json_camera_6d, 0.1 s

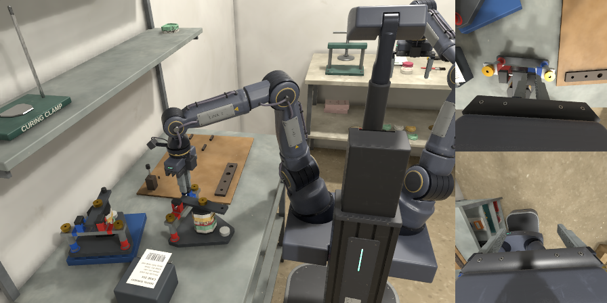R 667 -285 1292, 7 85 53, 96 8 -26, 110. L -131 109 1087, 7 85 52, 40 -50 77, 17. Base. Camera 799, -7 -85 -53
{"right": {"position": [0.667, -0.285, 1.292], "rotation": [0.266, -0.524, 0.809, 0.961, 0.082, -0.264], "gripper": 0.110}, "left": {"position": [-0.131, 0.109, 1.087], "rotation": [-0.914, -0.153, 0.376, 0.399, -0.504, 0.766], "gripper": 0.017}, "base": [0.000, 0.000, 0.000]}

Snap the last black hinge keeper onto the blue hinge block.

{"right": {"position": [0.667, -0.285, 1.292], "rotation": [0.266, -0.525, 0.809, 0.961, 0.082, -0.264], "gripper": 0.110}, "left": {"position": [-0.129, 0.117, 1.093], "rotation": [-0.914, -0.153, 0.377, 0.400, -0.506, 0.764], "gripper": 0.008}, "base": [0.000, 0.000, 0.000]}
